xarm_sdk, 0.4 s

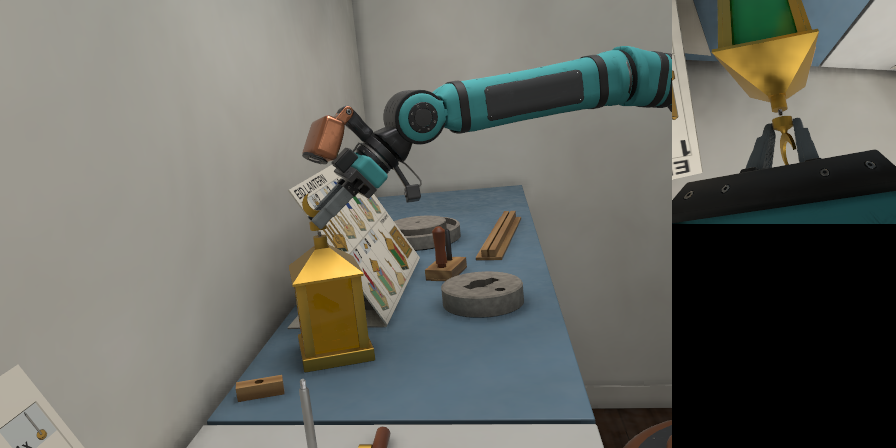R 593 578 234, 53 58 -62, -73 68 0, 26. Camera -48 1392 445, 58 -78 -21, -81 -57 -13
arm.set_servo_cartesian([592.6, 578.1, 233.6, 179.6, 51.9, -133.2])
arm.set_gripper_position(202)

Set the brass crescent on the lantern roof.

arm.set_servo_cartesian([592.4, 577.4, 227.3, 179.6, 51.9, -133.2])
arm.set_gripper_position(0)
